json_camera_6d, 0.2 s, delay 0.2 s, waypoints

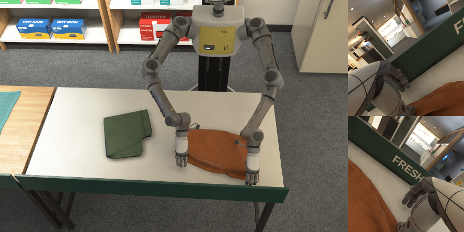R 55 242 1909, 3 72 69, -9 69 -72, 40, tips 14 22 134, 24 79 135, 7 79 135, -11 79 132. L 387 326 1825, 2 78 63, 9 -63 77, 40, tips 14 -23 134, 25 -79 135, 7 -79 135, -11 -79 131. Base. Camera 1693, -4 -61 -79
{"right": {"position": [0.055, 0.242, 1.909], "rotation": [0.996, 0.040, -0.082, -0.087, 0.689, -0.720], "gripper": 0.040, "thumb": [0.014, 0.022, 0.134], "index": [0.024, 0.079, 0.135], "middle": [0.007, 0.079, 0.135], "ring": [-0.011, 0.079, 0.132]}, "left": {"position": [0.387, 0.326, 1.825], "rotation": [-0.996, -0.039, 0.081, 0.088, -0.626, 0.775], "gripper": 0.040, "thumb": [0.014, -0.023, 0.134], "index": [0.025, -0.079, 0.135], "middle": [0.007, -0.079, 0.135], "ring": [-0.011, -0.079, 0.131]}, "base": [0.000, 0.000, 0.000]}

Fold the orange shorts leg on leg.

{"right": {"position": [0.053, 0.250, 1.903], "rotation": [0.996, 0.040, -0.080, -0.086, 0.669, -0.738], "gripper": 0.040, "thumb": [0.014, 0.021, 0.134], "index": [0.024, 0.079, 0.135], "middle": [0.006, 0.080, 0.135], "ring": [-0.011, 0.080, 0.132]}, "left": {"position": [0.386, 0.332, 1.818], "rotation": [-0.996, -0.039, 0.082, 0.089, -0.609, 0.788], "gripper": 0.040, "thumb": [0.014, -0.023, 0.134], "index": [0.025, -0.079, 0.135], "middle": [0.006, -0.078, 0.135], "ring": [-0.011, -0.079, 0.131]}, "base": [0.001, 0.000, 0.000]}
